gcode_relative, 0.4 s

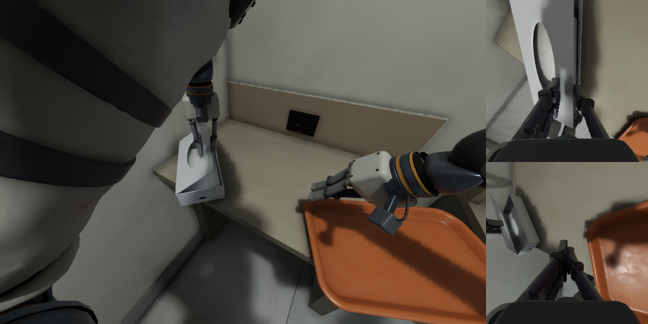R 429 17 122, 14 61 -78, 16 -79 -59, 0. L 427 338 133, -5 2 -100, 69 -73 -4, 24. Camera 145 43 410, 65 39 -65, 51 -86 0

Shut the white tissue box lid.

T2 G91 G1 X15.8 Y-15.9 Z-39.5 A-0.4 B-1.7 C-0.4 S24.2
